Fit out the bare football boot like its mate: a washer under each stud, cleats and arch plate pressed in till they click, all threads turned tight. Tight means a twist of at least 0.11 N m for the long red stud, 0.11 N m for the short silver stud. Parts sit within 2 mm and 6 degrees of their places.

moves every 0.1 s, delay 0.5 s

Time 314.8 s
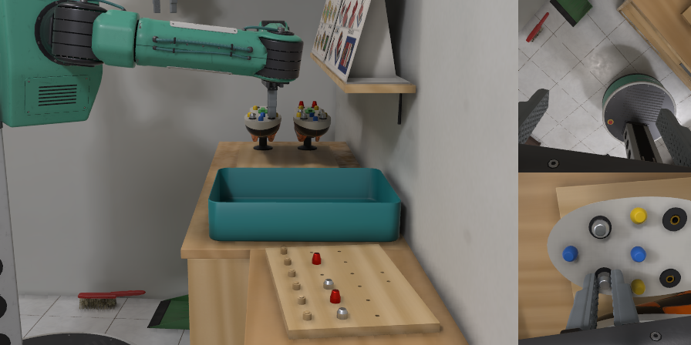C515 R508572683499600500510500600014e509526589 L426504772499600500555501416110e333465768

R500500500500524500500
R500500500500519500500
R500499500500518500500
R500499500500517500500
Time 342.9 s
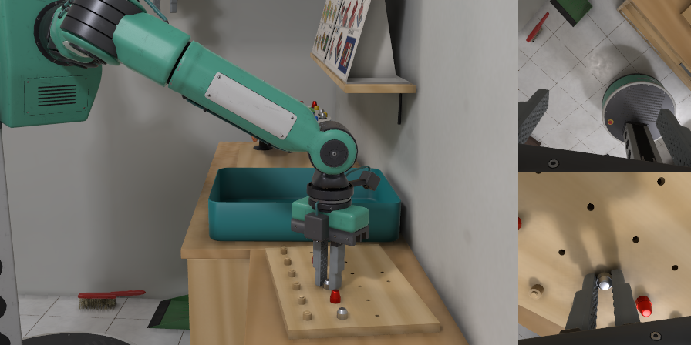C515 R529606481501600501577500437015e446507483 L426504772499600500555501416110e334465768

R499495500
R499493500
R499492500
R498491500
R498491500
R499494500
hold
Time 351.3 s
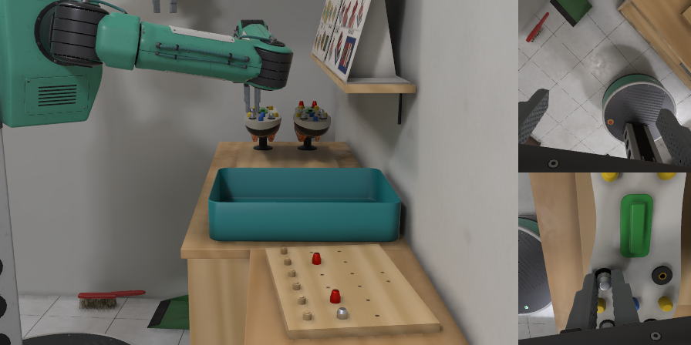C515 R495571699500600500600500496015e504533607 L426504773499600500555501416110e333465768

R499501498500551501500
R499501498500551500500
R499501498500551500500e500499500
R499501498501551500500e502493499
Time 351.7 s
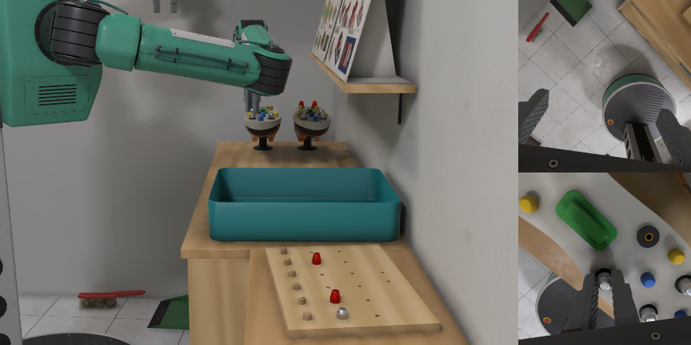C515 R495571699500600500568500427015e504533607 L426504773499600500555501416110e333465768

R499501498500551500500
R499501498500551501500
R499501498500547501500
R499501498500529500500
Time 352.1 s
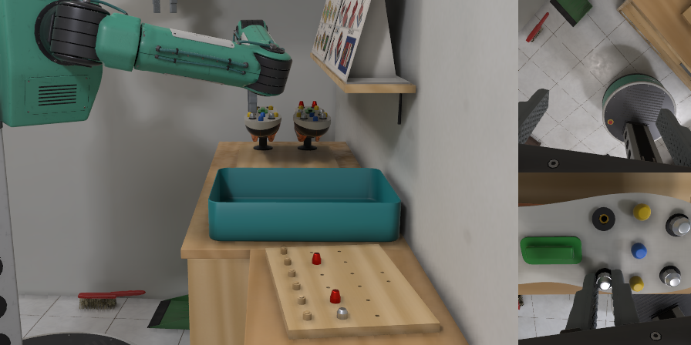C515 R495571699500600500498500400015e504534608 L426504773499600500555501416110e333465768

R499501498500510500500
hold
hold
R500499499500500500500
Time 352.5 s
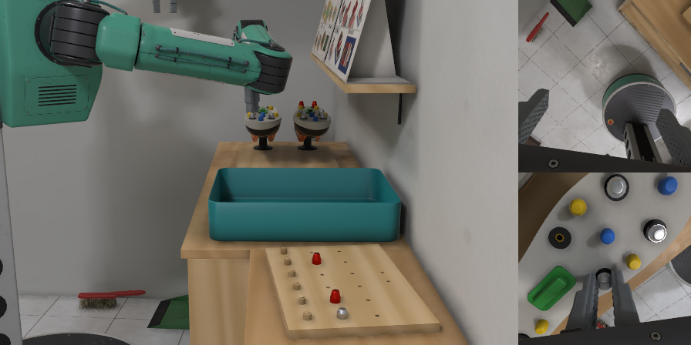C515 R495571699500600500429500430015e504535608 L426504773499600500555501416110e333465768

hold
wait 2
R500499498500500500510
R500499498500500500508
hold
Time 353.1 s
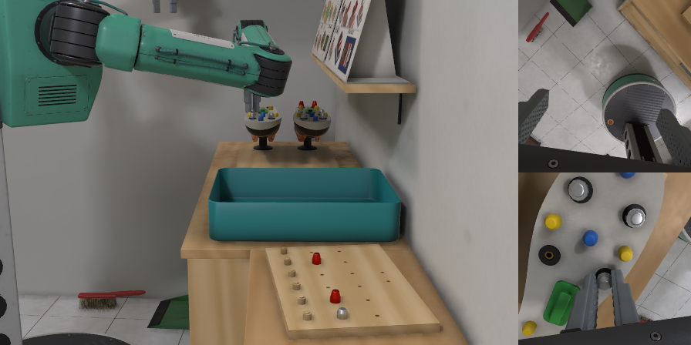C515 R495571699500600500418500443015e504535608 L426504773499600500555501416110e333465768

R499499499
R499499499500492500500
R499500499500473500500
R500501498500456500500
R500500498501450500500
R499499499501450500500
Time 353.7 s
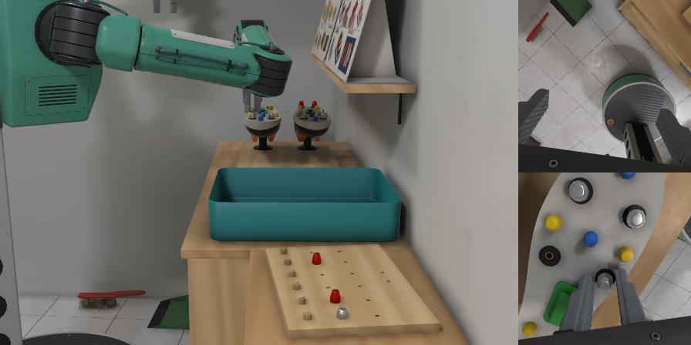C515 R495571699500600500418500443023e504535608 L426504773499600500555501416110e333465768

R499499499500450500500
R500499499500449500500
R500499499500449500500
R500499498500450500500
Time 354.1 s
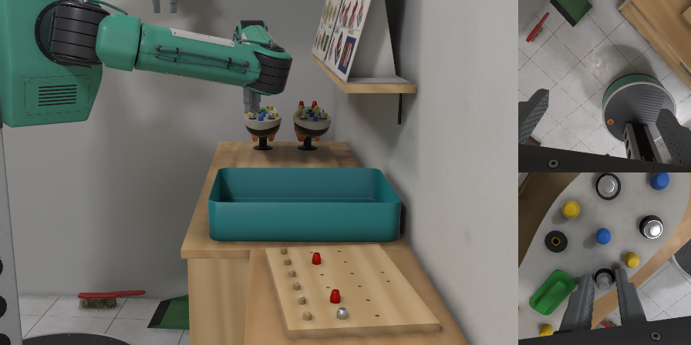C515 R495572699500600500453500412023e504533607 L426504773499600500555501416110e333465768

R500499498500450500500
R500499499501450500500
R499499499501450500500
R499499498500449500500
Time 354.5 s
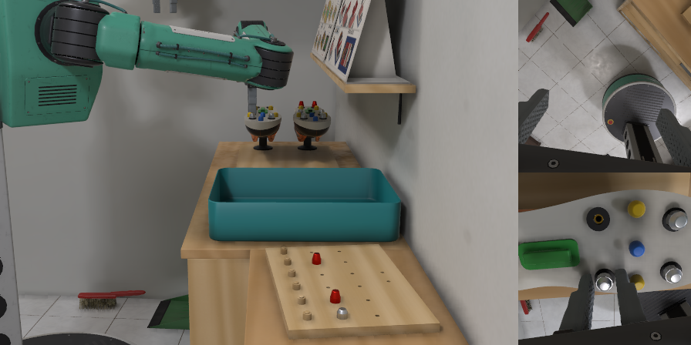C515 R495572699500600500528500404023e505530607 L426504773499600500555501416110e333465768

R500499498500449500500
R500499499501450500500
R500499499501450500500
R500499498500450499500
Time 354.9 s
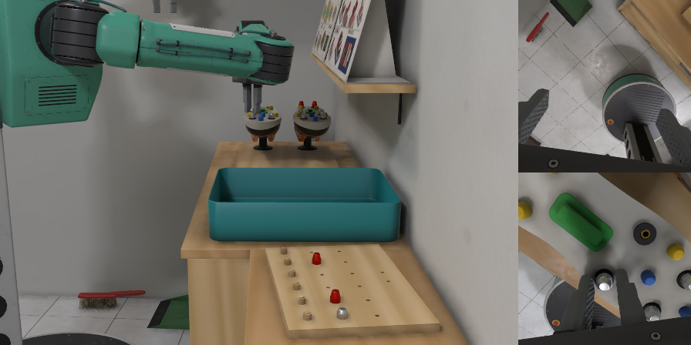C515 R495572699499600501587501451023e505528606 L426504773499600500555501416110e333465768

R499499498500450499500
R499499499500449500500
R500499499500449500500
R500499499500450500500
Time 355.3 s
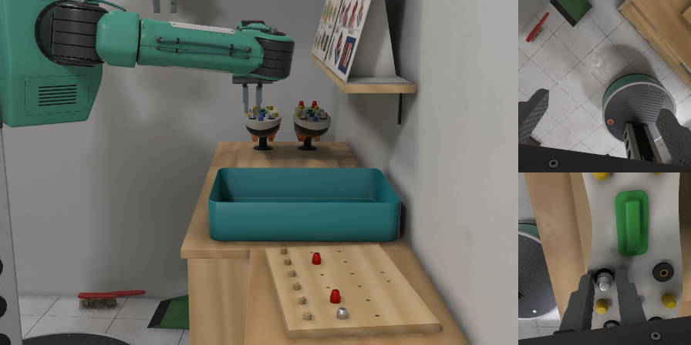C515 R495572699499600501596501526023e506526606 L426504773499600500555501416110e333465768

R500498498500450500500
R499498498500450500500
R499499499500450500500
R500499499500450500500
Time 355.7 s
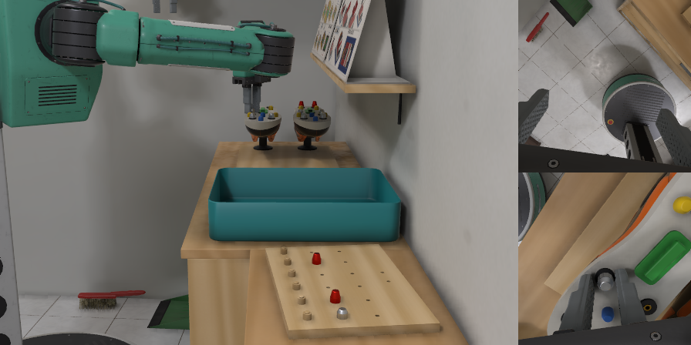C515 R495572699499600500550500587023e506524606 L426504773499600500555501416110e333465768

R500499499500450500500
R500499498500457500500
R500499498500477500500
hold
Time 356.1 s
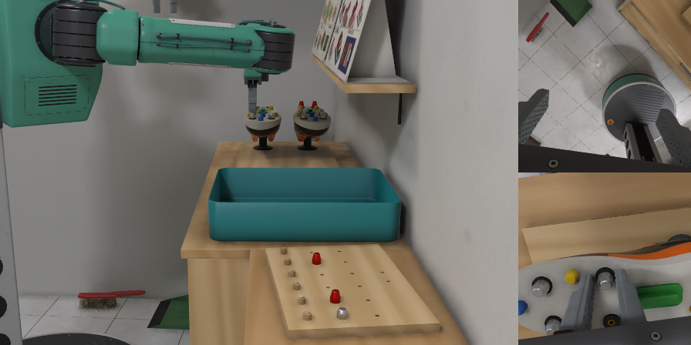C515 R495571699499600500476500597023e506522606 L426504773499600500555501416110e333465768

hold
R499499499500500500477
hold
hold
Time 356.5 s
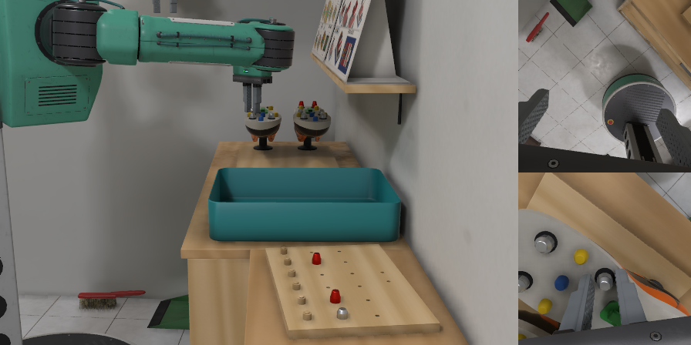C515 R495571699499600500421499561023e506521606 L426504773499600500555501416110e333465768

hold
R500499499500502500500
R500499499500518500500
R500499499500538500500
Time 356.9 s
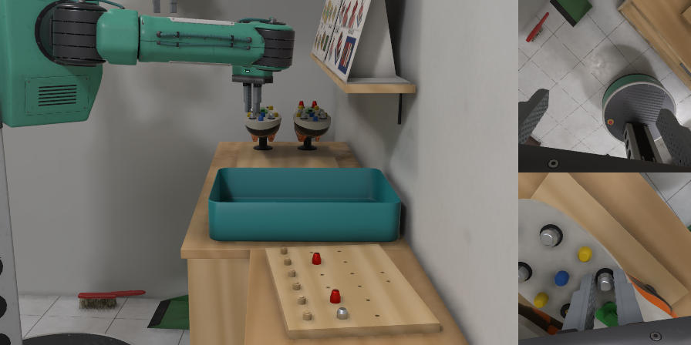C515 R495571699499600500420500560015e506521606 L426504773499600500555501416110e333465768

R500499498500548500500
R500499498500549500500
R500499498500550500500
R500499498500550500500e499507501
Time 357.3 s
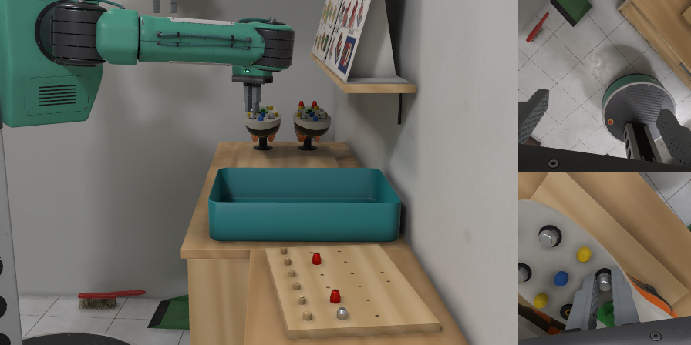C515 R495571699499600500427500568015e506521606 L426504773499600500555501416110e333465768

R500499498500551500500
R500499498500551500500
R500499498500550500500
R500499498500550500500
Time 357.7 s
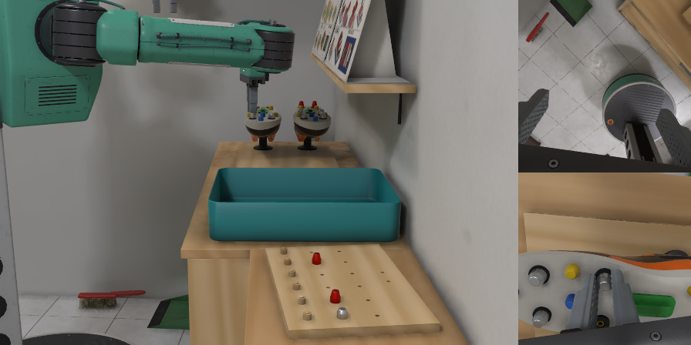C515 R495571699499600500493500600015e506523606 L426504773499600500555501416110e333465768

R500499498500551500500
R500499498500550500500
R500499498500550500500
R500499498500551500500
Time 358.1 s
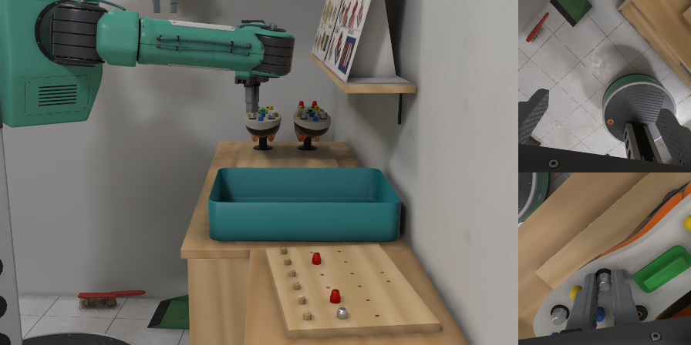C515 R495572700499600501565500576015e506525606 L426504773499600500555501416110e333465768

R500499498500551500500
R499499498500550500500
R499499498500550501500
R499499498500551501500
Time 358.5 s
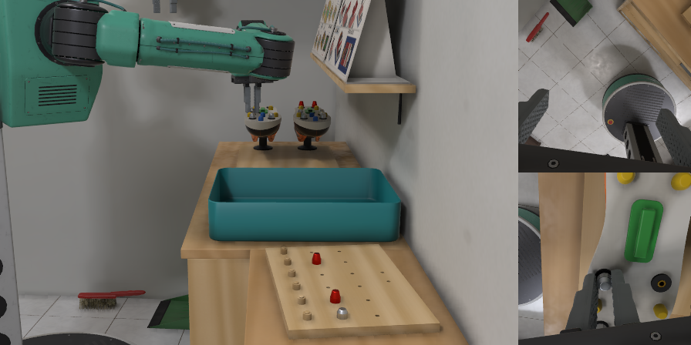C515 R495572700499600501600500509015e506526606 L426504773499600500555501416110e333465768

R499499498500551500500
R499499498500550500500
R499499498500550501500
R499499498500551501500
